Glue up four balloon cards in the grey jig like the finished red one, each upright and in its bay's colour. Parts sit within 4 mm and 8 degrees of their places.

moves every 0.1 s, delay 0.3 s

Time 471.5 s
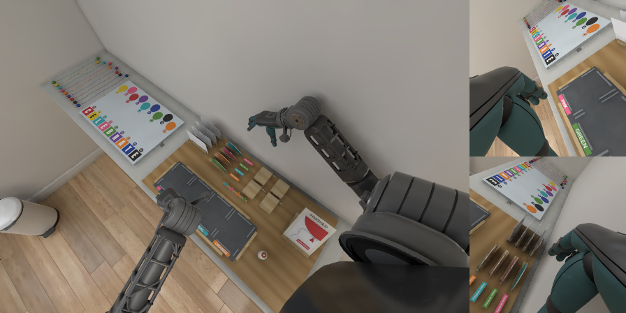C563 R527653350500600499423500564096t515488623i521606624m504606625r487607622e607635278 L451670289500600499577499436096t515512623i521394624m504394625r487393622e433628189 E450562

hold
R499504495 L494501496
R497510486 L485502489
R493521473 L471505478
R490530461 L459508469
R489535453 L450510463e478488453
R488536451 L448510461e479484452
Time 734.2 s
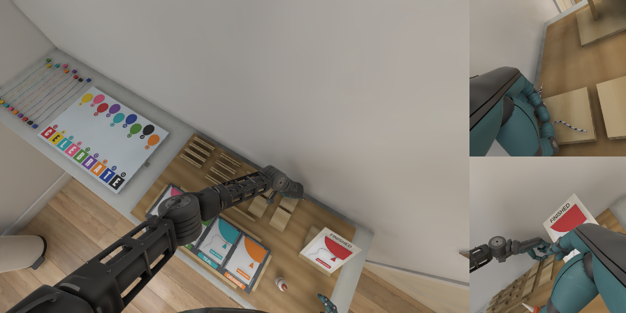C569 R560681186427513567568502573096t516488623i524606624m506606626r490540566e621608168 L562713284502600499402503518000t518462606i519445608m506457574r490460566e467624257 E503569

Lt500501500i500500501
Lt500499499i500502499m500500499r500500499
Lt501496497i501505497m500500497r500500497
hold
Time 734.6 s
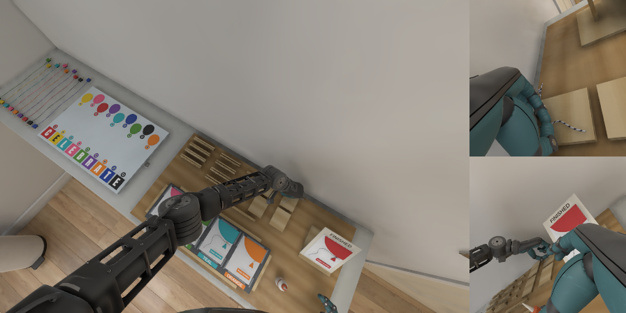C569 R560681186427513567568502573096t516488623i524606624m506606626r490540566e621608168 L562713284502600499402503518000t518461606i519448608m506457574r490460566e467624257 E503569

Lm500500497r500500497
Li501504498m500500497r500500497
Lt500495498m500500497r500500497
Lm500500497r500500497
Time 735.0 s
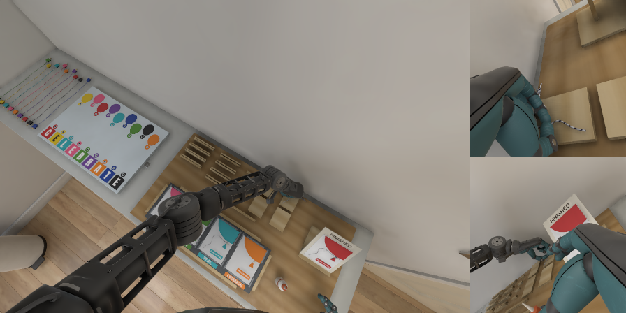C569 R560681186427513567568502573096t516488623i524606624m506606626r490540566e621608168 L562713284502600499402503518000t518461606i519448607m506457572r490460563e467624257 E503569

L497501498
L493496493t500497499m500500497r500499498
L486492486i500503499
L474490474t500498499i500502499m500499498r500498499
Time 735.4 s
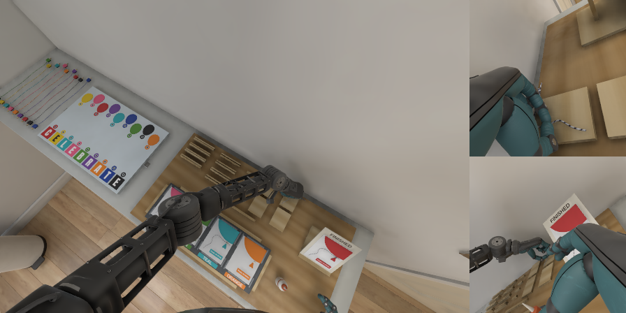C569 R560681186427513567568502573096t516488623i524606624m506606626r490540566e621608168 L562713284502600499402503518000t518461606i520448607m506456568r490460560e467624257 E503569

L465491463m500499500r500499501
L459494454m500500502e438510500
L458495453r500501502
L458495453
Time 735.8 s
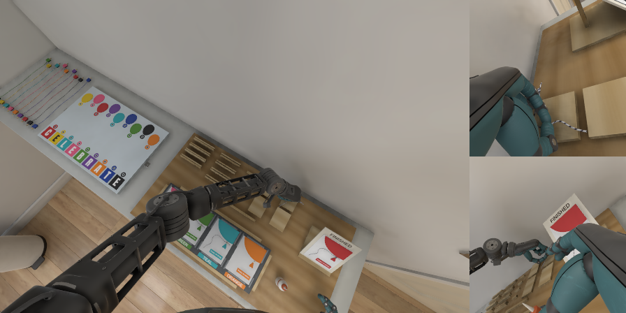C569 R560681186427513567568502573096t516488623i524606624m506606626r490540566e621608168 L557710279502600499402502518000t518461606i520448608m506456565r490458558e455627259 E503569

L458495453
L458495452
L457495453
L457496454m500500501
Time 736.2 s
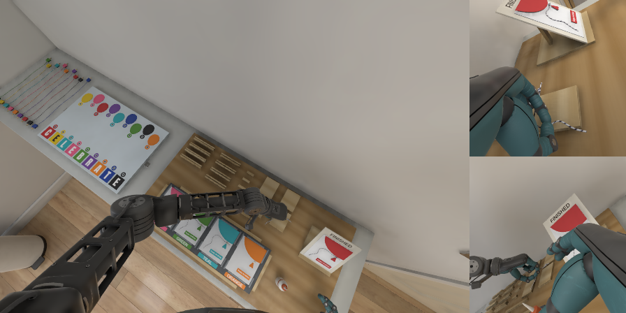C569 R560681186427513567568502573096t516488623i524606624m506606626r490540566e621608168 L537707258502600499402502518000t518461606i520448608m506456567r490459560e426631255 E503569

L458497454
L460499455
L463502459
L472507470
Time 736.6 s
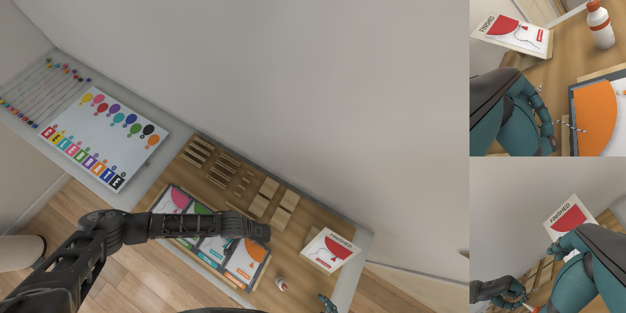C569 R560681186427513567568502573096t516488623i524606624m506606626r490540566e621608168 L521706242502600499402502518000t518461606i520448608m506456567r490459560e411632247 E503569

L483511482
L493510493
hold
L500501500
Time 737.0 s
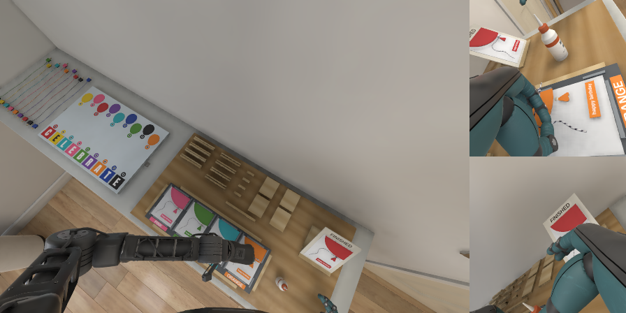C569 R560681186427513567568502573096t516488623i524606624m506606626r490540566e621608168 L507706225502600499402502518000t518461606i520448608m506456568r490459560e397630236 E503569

hold
hold
L501504500
L502508500
L502509500
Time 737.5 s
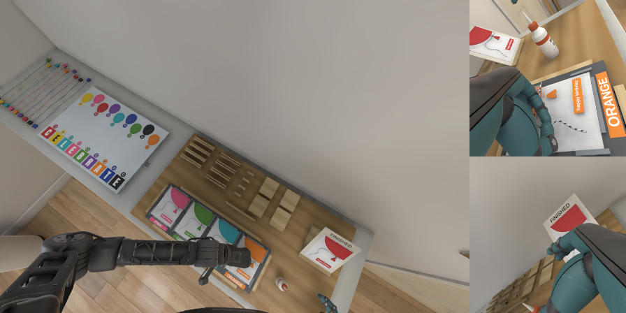C569 R560681186427513567568502573096t516488623i524606624m506606626r490540566e621608168 L505709223502600499402502518000t518461606i520448608m506456568r490459560e396630235 E503569

L501507500
hold
hold
hold
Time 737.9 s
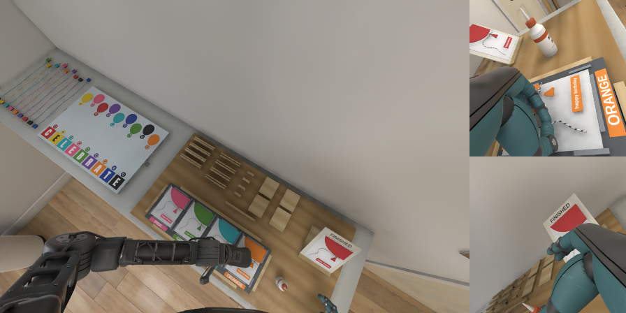C569 R560681186427513567568502573096t516488623i524606624m506606626r490540566e621608168 L505712224502600499402502518000t518461606i520448608m506456568r490459560e397631235 E503569

Lt500499499i500501499
Lt500499500i500501500
Lt500502500i500498500
Lt500511500i499488500m500500502r500501502
Lt499514500i498483500m500501503r500501504
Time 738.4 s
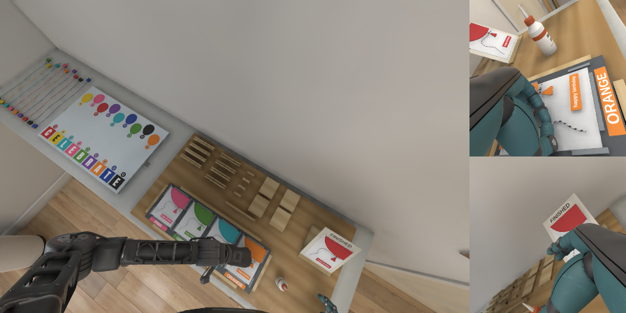C569 R560681186427513567568502573096t516488623i524606624m506606626r490540566e621608168 L505712223502600499402502518000t518461606i519448608m506456568r490459560e397631235 E503569

Lm500500505r500501505
hold
Lt500502500i499498500m500500503r500500502
hold
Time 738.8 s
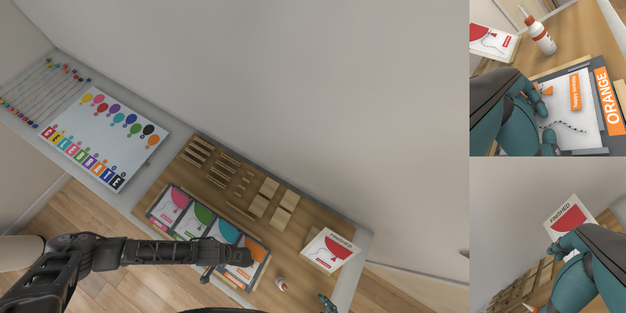C569 R560681186427513567568502573096t516488623i524606624m506606626r490540566e621608168 L505712224502600499402502518012t517472606i518434608m506457570r490460563e397631235 E503569

Lm500500501
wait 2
L500499500
L500497500
L499492501500499500500
L499485502
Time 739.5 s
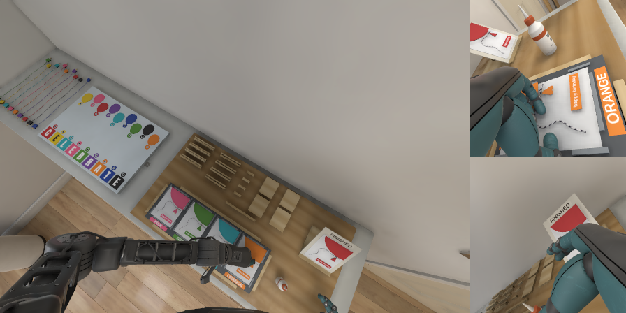C569 R560681186427513567568502573096t516488623i524606624m506606626r490540566e621608168 L505712224502600499402502518017t517475606i517430608m506457574r490460566e397631235 E503569

L495478510500497500500
L486474528500492500500
L478474543500487500500
L473480551500485501500
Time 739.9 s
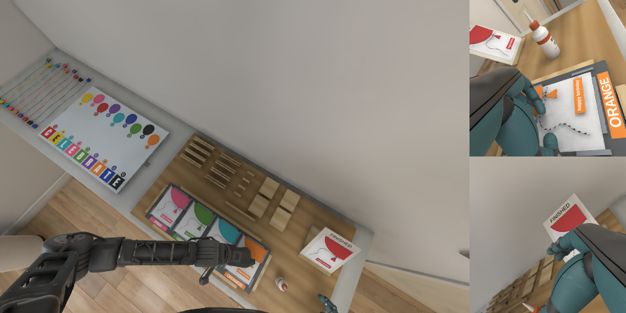C569 R560681186427513567568502573096t516488623i524606624m506606626r490540566e621608168 L505708224502600499402502517017t517475606i517430608m506457574r490460566e396630235 E503569

L473485553500484501500
L473488554500484500500
L473488553500484500500e482479506
L473489553500484500500
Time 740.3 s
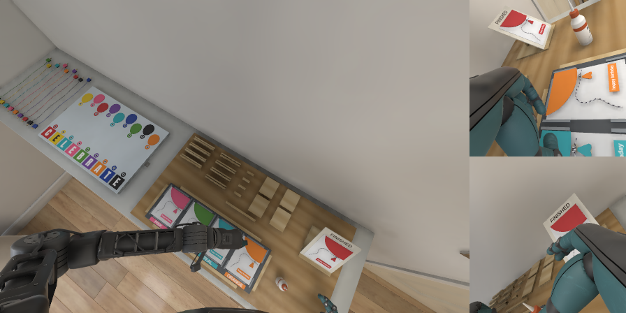C569 R560681186427513567568502573096t516488623i524606624m506606626r490540566e621608168 L496699241501600499400501499017t517475606i517430608m506457574r490460566e387623236 E503569

L473489553500483501500
L473489553500484501500
L473489554500484501500
L472489554500484500500
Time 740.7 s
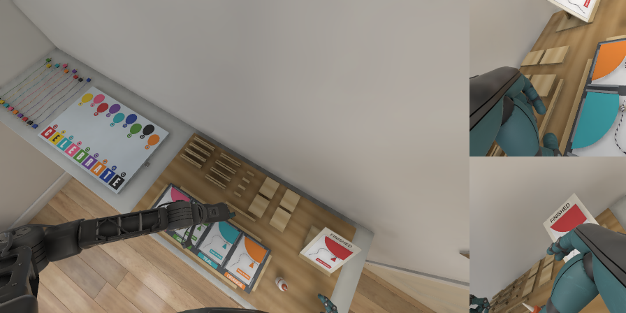C569 R560681186427513567568502573096t516488623i524606624m506606626r490540566e621608168 L484693266501600499404501474017t517475606i517430608m506457574r490460566e379614238 E503569

L472489553500484500500
L472488553500484501500
L473488553500484501500
L473489553500484501500
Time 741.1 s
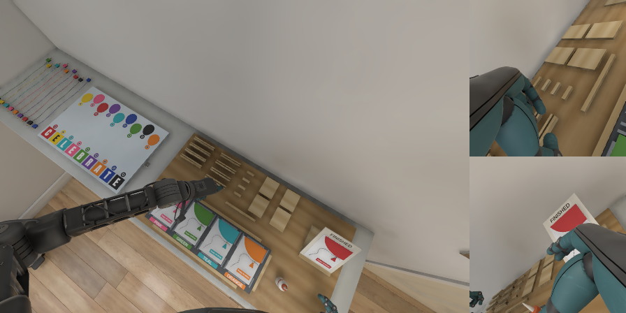C569 R560681186427513567568502573096t516488623i524606624m506606626r490540566e621608168 L474689285501600499411500455017t517475606i517430608m506457574r490460566e376609240 E503569

L473489553500484500500
L473489553500483500500
L474489551500484501500e505495513
L475490549500485501500
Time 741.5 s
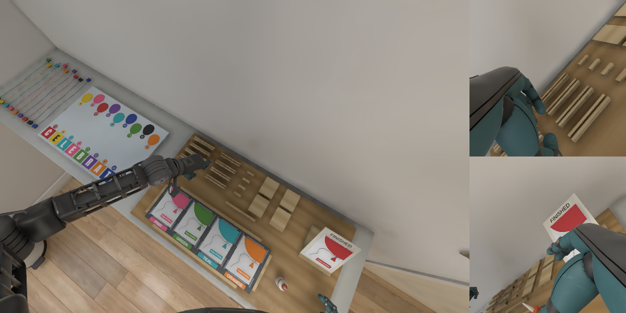C569 R560681186427513567568502573096t516488623i524606624m506606626r490540566e621608168 L463685307500600498423499436017t517475606i517430608m506457574r490460566e375606243 E503569

L478490543501487501500
L483493531501490500500
L490496518500494500500
L496498509
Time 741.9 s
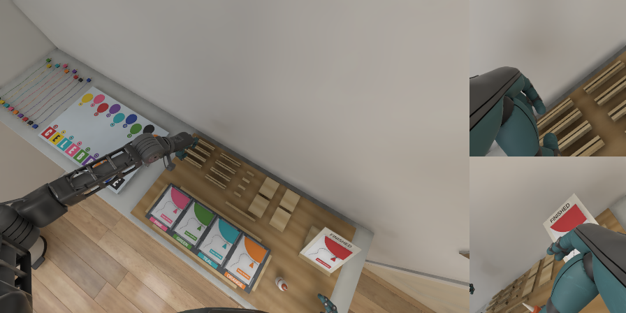C569 R561685187426513566567502574096t516488623i524606624m506606626r490540566e621612169 L452685327500600498440498420017t517475606i517430608m506457574r490460566e377609246 E503569

hold
hold
hold
hold
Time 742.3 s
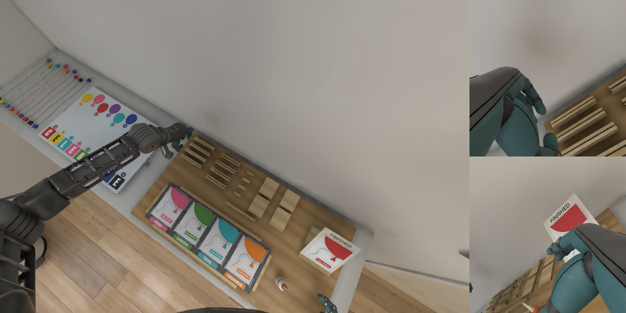C569 R561685187427513567567502574096t516488623i524606624m506606626r490540566e621612169 L448683334500600498446498416017t517475606i517430608m506457574r490460566e379609248 E503569

L496503492500503501500
L491507482499506502500
L484515469498510502500
L480521461498513503500
L477526455497515503500
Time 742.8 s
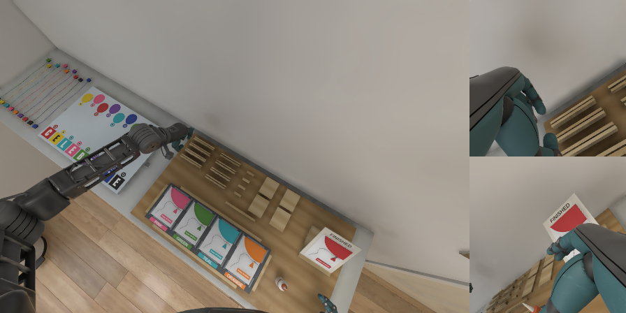C569 R561685187427513567567502574096t516488623i524606624m506606626r490540566e621612169 L448683333500600498445498416017t517475606i517430608m506457574r490460566e378609248 E503569

L477528454497515503500
L477528455497515503500
L477527455497515504500
L478527455497515504500
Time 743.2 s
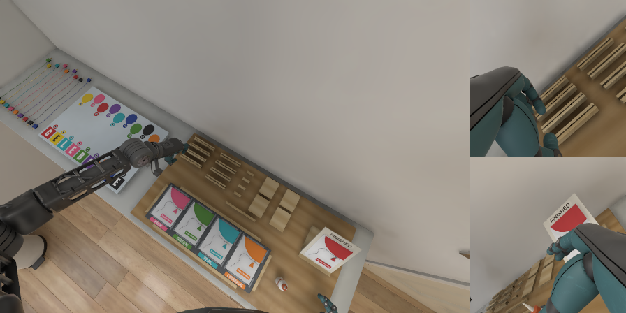C569 R561685186426513566567502574096t516488623i524606624m506606626r490540566e621612169 L440691318495600496432494427017t517475606i517430608m506457574r490460566e372605241 E503569

L478527455497515503500
L478526456497514503500
L480523461497513503500
L485518469497510502500
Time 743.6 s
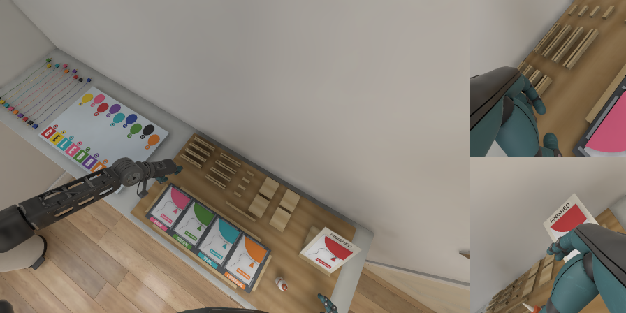C569 R561685187426513566567502574096t516488623i524606624m506606626r490540566e621612169 L431702299489599494419487443017t517475606i517430608m506457574r490460566e367601234 E503569

L490512479498507502500
L494506490499504501500
L498502497
hold
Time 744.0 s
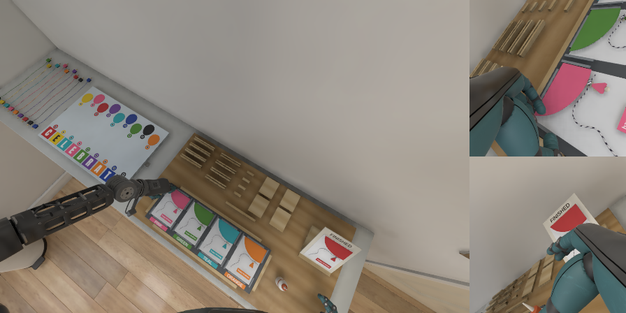C569 R560681186427513567568502573096t516488623i524606624m506606626r490540566e621608168 L423707285484598492410483460017t517475606i517430608m506457574r490460566e365595231 E503569

hold
L501503500
L501506501
L501508501
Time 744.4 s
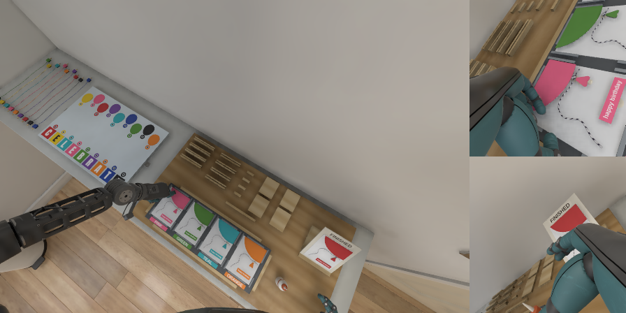C569 R561685187426513566567502574096t516488623i524606624m506606626r490540566e621612169 L421713281483598492409481463017t517475606i517430608m506457574r490460566e364599229 E503569

L500506500
L501504500
L501503500
L502502500
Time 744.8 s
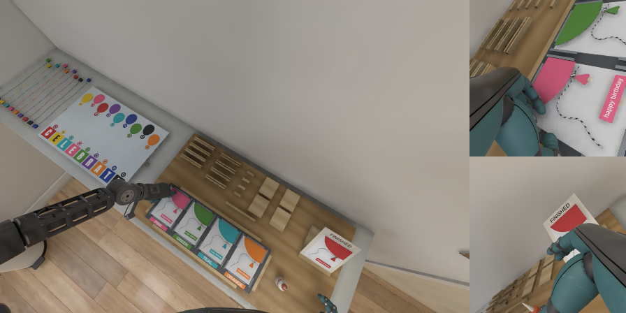C569 R561685187427513567567502574096t516488623i524606624m506606626r490540566e621612169 L422715281483598492409482463017t517475606i517431608m506457574r490460566e365600229 E503569

L503502500
L503502500
L503502500i500497501
hold
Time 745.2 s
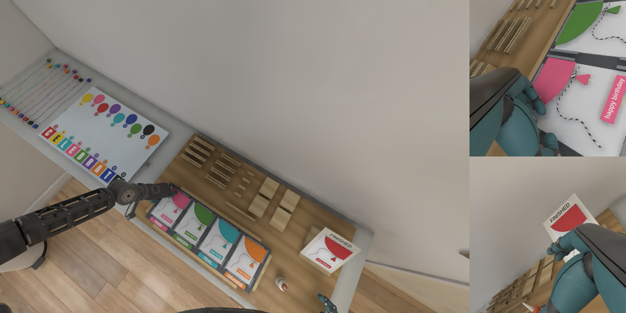C569 R561685187426513566567502574096t516488623i524606624m506606626r490540566e621612169 L422715281484598492409482463016t517475606i517432607m506457574r490460566e366601229 E503569

Li499497502
Li499497502
Li499496502
L501500500t499506500i498490501
L502492502500499501500t498513507i497476511
L504481508500498500500t499518515i497462515
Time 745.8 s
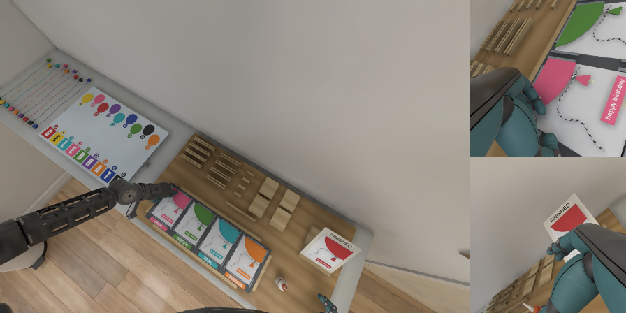C569 R561685187426513567567502574096t516488623i524606624m506606626r490540566e621612169 L423715281484598492409482462016t517475606i517432607m506457574r490460566e366601230 E503569

L512471523502493498500t499526516i499462511
L523467540503488497500t499523509i501469503e501496511
R503499501500500499500 L526471547503485497500t500515501i502488498
L521472548503484497500t500506499i500501501
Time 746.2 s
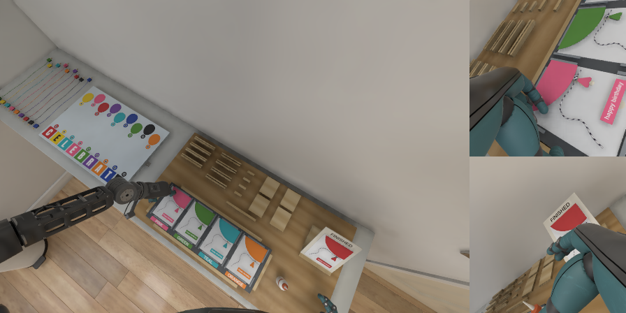C569 R560681186427513567568502573096t516488623i524606624m506606626r490540566e621608168 L423706284484598492409482462039t516492619i516419624m506457574r490460566e365595231 E503569

R499500500 L522475548503483496500
L524476549503483496500
L523476549503483497500
L522476549504484497500
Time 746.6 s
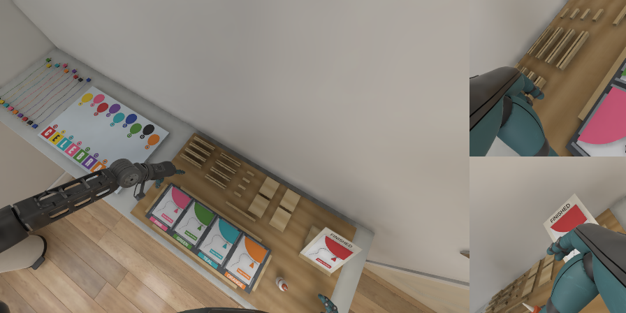C569 R560680186427514567568502573096t516488623i524606624m506606626r490540566e621607168 L433694302490599493419488443072t515511623i516392623m506457574r490460566e366595236 E503569

L522477546504485496500i500501500
L520480541503486497500
L516484532502489498500
L511489522502492498500
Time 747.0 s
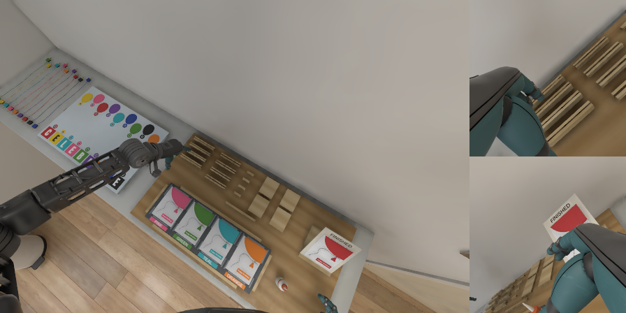C569 R560680186427514567568502573096t516488623i524606624m506606626r490540566e621608168 L443685322496600496434494425072t515512623i516394624m506457574r490460566e372600243 E503569

L505494511
hold
L500500500
hold
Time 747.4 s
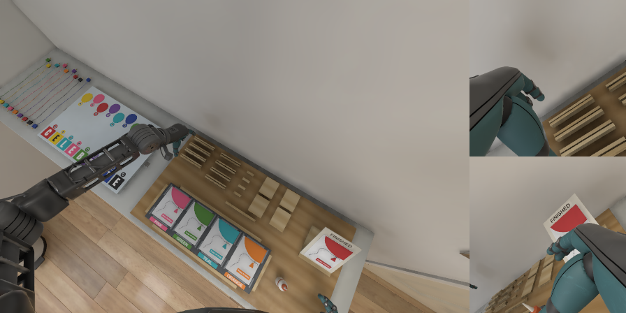C569 R560680186427514567568502573096t516488623i524606624m506606626r490540566e621608168 L449679335500600498445499417072t515512623i516395624m506457574r490460566e378605249 E503569

hold
hold
hold
hold
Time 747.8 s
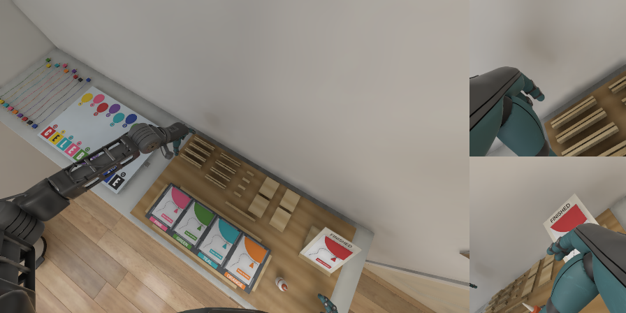C569 R560680186427514567568502573096t516488623i524606624m506606626r490540566e621608168 L450678335500600499445499416072t515512623i516395624m506457574r490460566e379605250 E503569

hold
hold
hold
hold
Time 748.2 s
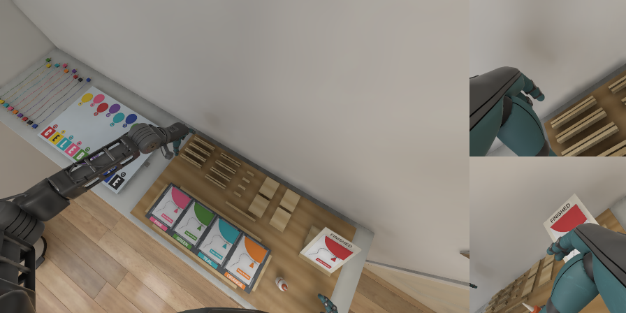C569 R560680186427514567568502573096t516488623i524606624m506606626r490540566e621608168 L450678335500600499445499417072t515512623i516395624m506457574r490460566e379605250 E503569

hold
hold
hold
hold
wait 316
done
